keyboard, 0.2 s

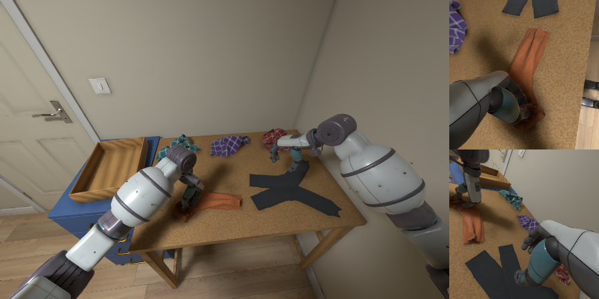R 245 512 495, 0 100 0, -65 0 76, 55, tips 21 20 153, 30 96 155, 6 96 154. L -167 671 388, -39 79 -48, -49 -61 -62, 0, tips 22 -51 153, 29 -72 154, 6 -70 155. Base. Head -6 41. Camera 1505, 0 66 75, 100 0 0

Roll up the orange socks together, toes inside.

L> f1 w1
